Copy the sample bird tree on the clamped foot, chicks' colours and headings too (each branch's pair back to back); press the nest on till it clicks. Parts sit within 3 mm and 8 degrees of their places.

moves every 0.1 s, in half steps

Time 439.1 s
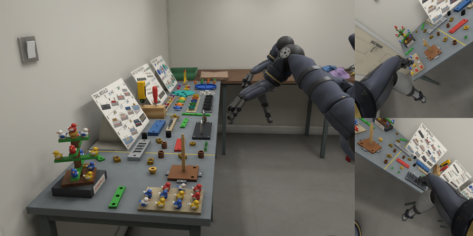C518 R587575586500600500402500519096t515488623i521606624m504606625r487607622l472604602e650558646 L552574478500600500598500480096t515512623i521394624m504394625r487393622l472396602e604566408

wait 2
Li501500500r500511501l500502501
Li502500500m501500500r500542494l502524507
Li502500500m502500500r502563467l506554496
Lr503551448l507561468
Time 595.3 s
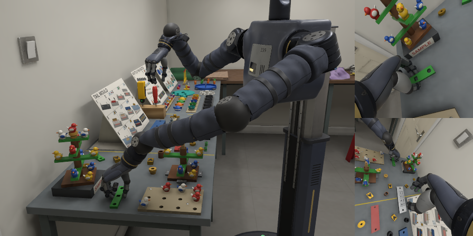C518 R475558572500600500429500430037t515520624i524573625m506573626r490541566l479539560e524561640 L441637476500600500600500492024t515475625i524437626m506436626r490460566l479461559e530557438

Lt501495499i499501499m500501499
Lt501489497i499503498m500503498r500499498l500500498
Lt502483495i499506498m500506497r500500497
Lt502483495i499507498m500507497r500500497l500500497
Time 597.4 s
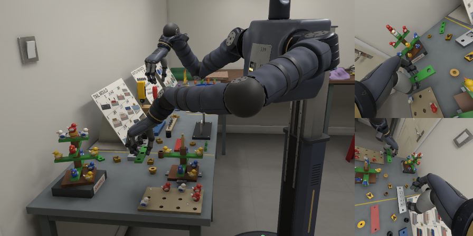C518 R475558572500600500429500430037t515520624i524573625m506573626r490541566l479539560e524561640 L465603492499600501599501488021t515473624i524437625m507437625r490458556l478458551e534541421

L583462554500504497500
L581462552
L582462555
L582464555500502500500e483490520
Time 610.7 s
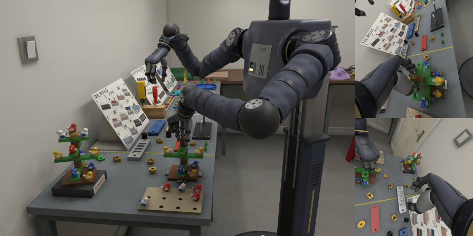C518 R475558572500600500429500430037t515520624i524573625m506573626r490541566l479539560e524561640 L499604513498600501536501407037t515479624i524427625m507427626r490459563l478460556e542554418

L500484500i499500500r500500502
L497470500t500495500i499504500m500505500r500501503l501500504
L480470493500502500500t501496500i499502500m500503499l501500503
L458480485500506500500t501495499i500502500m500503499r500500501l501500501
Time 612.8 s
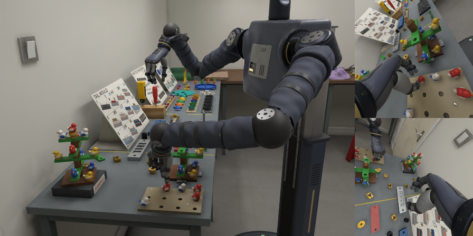C518 R475558572500600500429500430037t515520624i524573625m506573626r490541566l479539560e524561640 L483626481500600500515500401026t515473624i524433625m507433625r490459566l479461560e548559415

L500544500
L500538500
L500528500
L500518500
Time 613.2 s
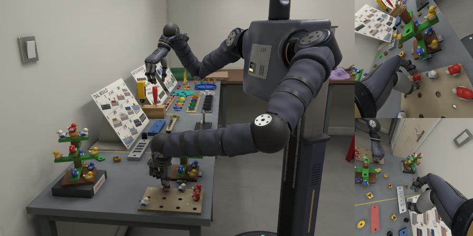C518 R475558572500600500429500430037t515520624i524573625m506573626r490541566l479539560e524561640 L483632481500600500515500401026t515473624i524433625m507433625r490459566l479461560e548563418

L500510500
hold
L500500500
Lt500497501i500504500m500503501
Li500505500m500504501
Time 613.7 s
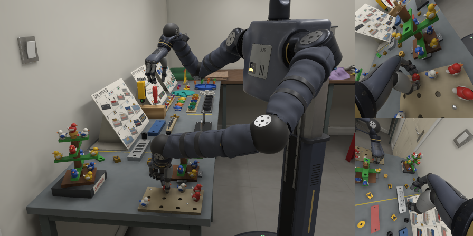C518 R475558572500600500429500430037t515520624i524573625m506573626r490541566l479539560e524561640 L483634481500600500515500401025t515473624i524433625m507434625r490459566l479461560e548564419

Lt500496500i500505500m500505500
Lt500494500i500505500m500506500
Lt500494500i500505500m500506500
Lt500500499m500501500
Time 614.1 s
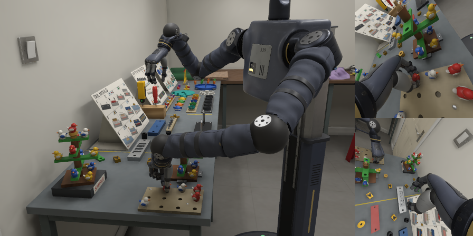C518 R475558572500600500429500430037t515520624i524573625m506573626r490541566l479539560e524561640 L483634481500600500515500401017t515470625i524438626m507438626r490459566l479461560e548564419

Lt500495498i500502499m500502498l500500499
Lt501490496i499503498m499504497r500500498l500500498
Lt501488497r500500497l500500497
Lt501491498r500500497
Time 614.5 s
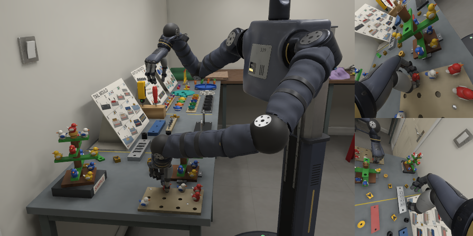C518 R475558572500600500429500430037t515520624i524573625m506573626r490541566l479539560e524561640 L483634481500600500515500401015t515469624i524439625m506439625r490460564l479461558e548564419

Lt500492498r500500497l501500497
Li499504499r500500497
Lr500500497l500499498
L500498500r500500497l500500498
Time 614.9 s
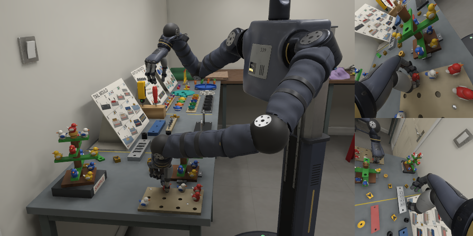C518 R475558572500600500429500430037t515520624i524573625m506573626r490541566l479539560e524561640 L483634481500600500515500401015t515469624i523439625m506439625r490460560l479460555e548564419

L500486500
L500472500500496500500t500491498i500505499r500499497l500499498e497480487
L500454503500488500500l500499498
L499438507500480500500
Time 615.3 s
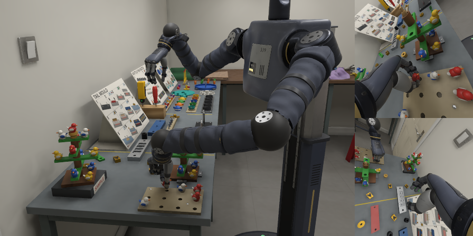C518 R475558572500600500429500430037t515520624i524573625m506573626r490541566l479539560e524561640 L482628482500600500519500402015t515469624i524439626m506439625r490459557l479459552e548560416

L496426520500472500500m500505498r499499499l500499499
L491424536500464500500t501490497
L487432549500462500500i499505498r499498499
L487444559500462500500t501489497
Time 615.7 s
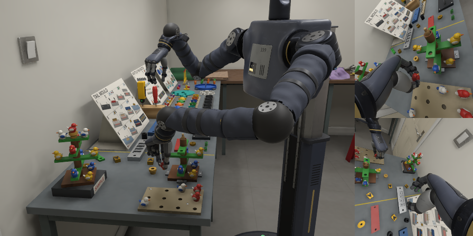C518 R475558572500600500429500430037t515520624i524573625m506573626r490541566l479539560e524561640 L481613488500600500542500409015t515469624i524439625m506439625r490458556l478459551e547554413

L486454567500462500500i499506498
L489460569500462500500
L498460568500462500500
L507460566500460500500
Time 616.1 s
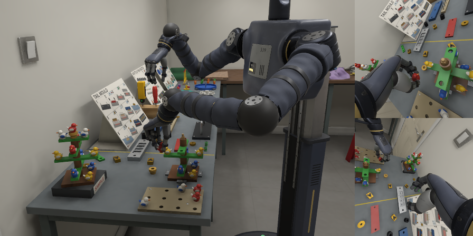C518 R475558572500600500429500430037t515520624i524573625m506573626r490541566l479539560e524561640 L479605501500600500563500422015t515469624i524440625m506439625r490457556l478458551e540552419

L521460562500460500500
L532460558500462500500
L544460550500462500500
L554462545500462500500e475502536
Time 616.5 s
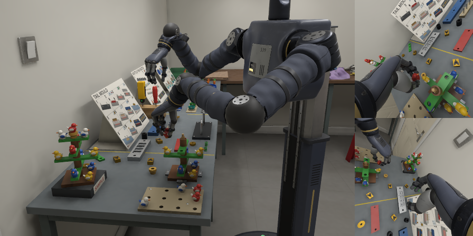C518 R475558572500600500429500430037t515520624i524573625m506573626r490541566l479539560e524561640 L484596514500600500582500443015t515469624i524440625m506439625r490457556l478458551e535554426

L562470544500462500500
L566482542500462500500
L559516536500462500500
L544548526500466500500
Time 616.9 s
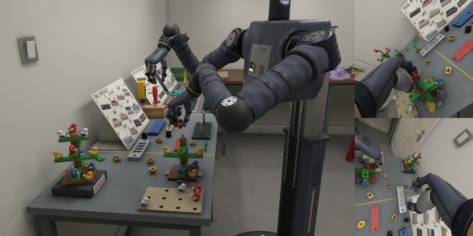C518 R475558572500600500429500430037t515520624i524573625m506573626r490541566l479539560e524561640 L498592524499600500596501472015t515469624i524440625m506439625r490457556l478458551e531558437

L525558513498476499500
L509548502498488499500
L501526498
L500510500500498500500e500498500
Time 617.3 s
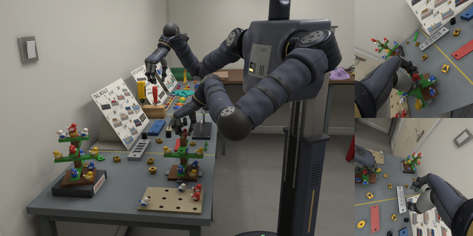C518 R475558572500600500429500430037t515520624i524573625m506573626r490541566l479539560e524561640 L501601525500600500599500483015t515469624i524440625m506439625r490457556l478458551e532564441

hold
hold
L502504501
L503508503
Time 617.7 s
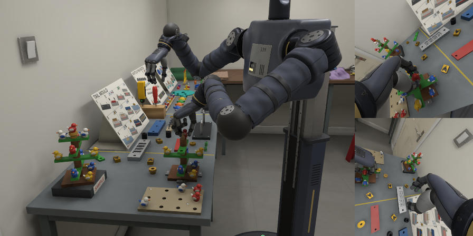C518 R475558572500600500429500430037t515520624i524573625m506573626r490541566l479539560e524561640 L501602526500600500599500484015t515469624i524440625m506439625r490457556l478458551e532564441

L502508501
L500506500
L498506499
L498506499
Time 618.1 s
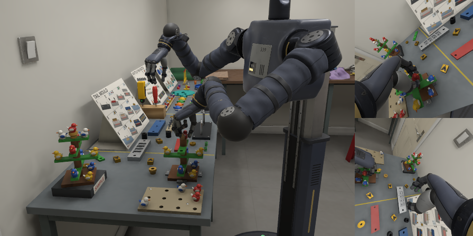C518 R475558572500600500429500430037t515520624i524573625m506573626r490541566l479539560e524561640 L501604526500600500599500484015t515469624i524440625m506439625r490457556l478458551e533565441

L498504499
L500504500
hold
hold
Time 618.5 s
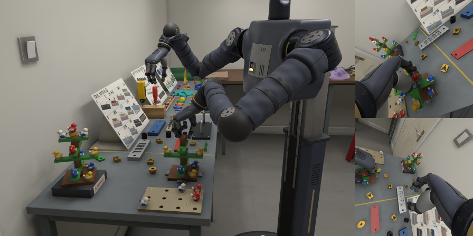C518 R475558572500600500429500430037t515520624i524573625m506573626r490541566l479539560e524561640 L501605526500600500599500484015t515469624i524440625m506439625r490457556l478458551e533565441

hold
L500504500
L502506501t501492498i499505499m500504499
Lt501497500i500501500m500501500
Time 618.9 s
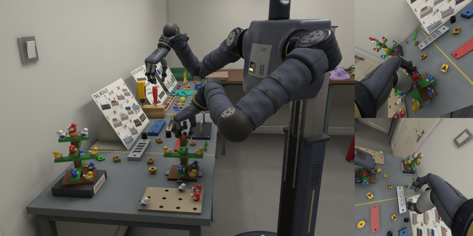C518 R475558572500600500429500430037t515520624i524573625m506573626r490541566l479539560e524561640 L501605526500600500599500484015t515469624i524440625m506439625r490457556l478458551e533565441

L502504501t500501500i500499500m500499500
Lt500502500i500498500m500498500
Lt500503500i500496500m500497500
Lt500504500i500496500m500496500
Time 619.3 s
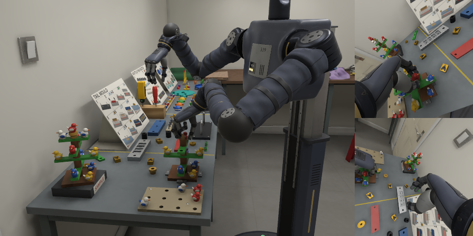C518 R475558572500600500429500430037t515520624i524573625m506573626r490541566l479539560e524561640 L501606526500600500599500484019t515471624i524437626m506436625r490457556l478458551e533565441

Li500496500r500500501l500500501
Lt500502500r500502504
Lm500499500r500501503l501502505
Lr500502506l500501503
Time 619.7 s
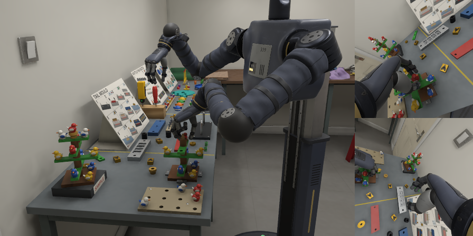C518 R475558572500600500429500430037t515520624i524573625m506573626r490541566l479539560e524561640 L501606526500600500599500484026t514474624i524433626m506433626r490459559l478459553e533565441

L500498500r500500504l501503504
L501484498r500500504l501502503
L500464497500498500500i500499500m500499500r500500502l501501503
L501444493500494500500r500500502
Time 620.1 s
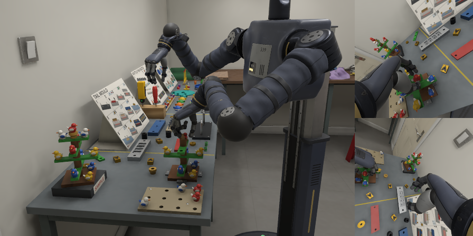C518 R475558572500600500429500430037t515520624i524573625m506573626r490541566l479539560e524561640 L501602526500600500599500485026t514474624i524433626m506433626r490459564l479462558e532564441

L503432484500486500500r500500502e483474502
L506444453500480500500l500500501e496476476
L507464420500476500500r500501501e518486447
L510496401500472500500e538500433
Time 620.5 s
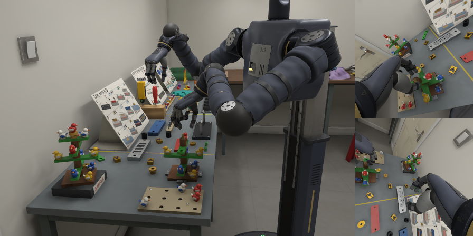C518 R475558572500600500429500430037t515520624i524573625m506573626r490541566l479539560e524561640 L502590516499600500600501498027t514474624i524432626m506432626r490459566l478462559e532560436

L512524395498470499500e552508426
L512538395498468499500e562512426
L511538397500468500500m500501500e567508429
L511540400500470500500e572506432
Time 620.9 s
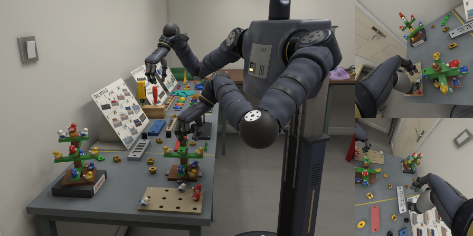C518 R475558572500600500429500430037t515520624i524573625m506573626r490541566l479539560e524561640 L504597494499600500598500521027t514474624i524432626m506432626r490460566l478462559e545562420

L511544400498470499500m501500500e573502438
L510550401498470499500m500499500e572500445
L510558407500470500500e571502455
L509570424500474500500e563508469
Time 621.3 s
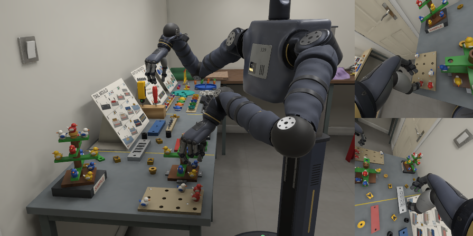C518 R475558572500600500429500430037t515520624i524573625m506573626r490541566l479539560e524561640 L507608473500600500591500542027t514474624i524432626m506432626r490460566l478462559e561562408

L506574443500478500500e547514484
L503566469500484500500e525516498
L501550490500492500500
L500526500
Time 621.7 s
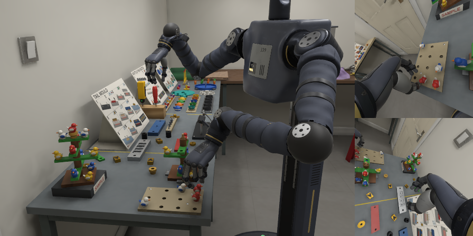C518 R475558572500600500429500430037t515520624i524573625m506573626r490541566l479539560e524561640 L508621465500600501585499553027t514474624i524432626m506432626r490460566l478462559e568565407

hold
hold
hold
L499522502500496500500
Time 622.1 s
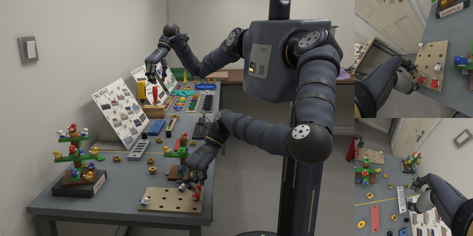C518 R475558572500600500429500430037t515520624i524573625m506573626r490541566l479539560e524561640 L508622465500600500585500553027t514474624i524432626m506432626r490460566l478462559e568566407

L497542503
L499546504
L499538502499498502500
L500528500
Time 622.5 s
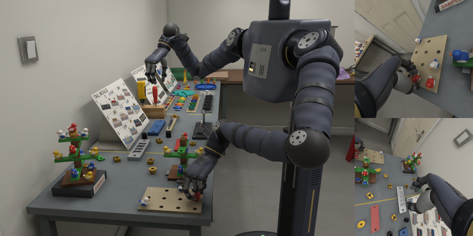C518 R475558572500600500429500430037t515520624i524573625m506573626r490541566l479539560e524561640 L507632466500600500584500555027t514474624i524432626m506432626r490460566l478462559e568570410

L500518500500500500500
L500508500
hold
L501500498
Lt501494500i500506500m500505500
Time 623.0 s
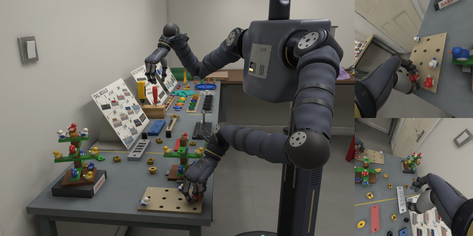C518 R475558572500600500429500430037t515520624i524573625m506573626r490541566l479539560e524561640 L507634466500600500584500555027t514474624i524432626m506432626r490460566l478462559e569571410

hold
Li500506500m500506500
Lt500501500i499502500m500506500
Lt500501500m500506500
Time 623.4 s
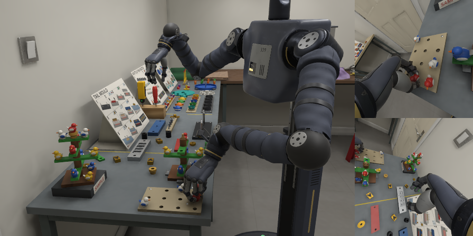C518 R475558572500600500429500430037t515520624i524573625m506573626r490541566l479539560e524561640 L507634465500600500584500555018t515471625i524437626m506439626r490460566l478462559e569571410

Lt500497499i499503499m500501499
Lt501491498i500505499m500501499r500500499l501499500
Lt501489497i500506498m500502498r500500497l501499498
Lm500503498
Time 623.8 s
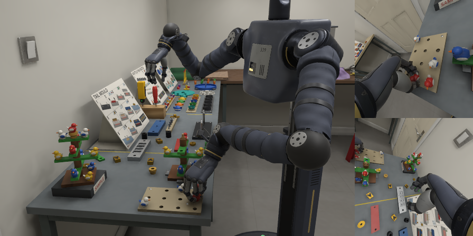C518 R475558572500600500429500430037t515520624i524573625m506573626r490541566l479539560e524561640 L507634465500600500584500555016t515469624i525438626m506439625r490460564l479461558e569571410

Lm500504498r500500497l501500497
Lr500500497
Ll500500498
Lr500500497l500500498
L500492500t501490498l500500498
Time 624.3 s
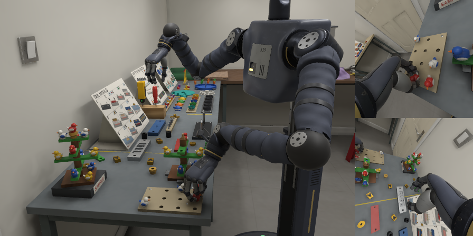C518 R475558572500600500429500430037t515520624i524573625m506573626r490541566l479539560e524561640 L507634465500600500584500555016t515469624i525438626m506439625r490460561l479461555e569571410

L500480500i498506499r500499497l500499498
L500468500500506500500l500499498e495482488
L500460503500516500500i498507498m500505498r500499498l500499498e497472482
L498454506500526500500t501490497r500499498e501466477
